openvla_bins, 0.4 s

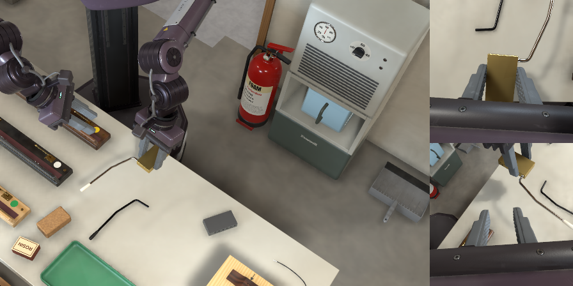R -288 -48 1269, 60 43 67, 2 83 -56, 32. L -154 36 1318, -27 70 66, -77 -56 29, 40. Camera 1208, 11 -57 -82

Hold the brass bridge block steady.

128 128 128 128 128 128 75 126 156 165 130 116 114 69
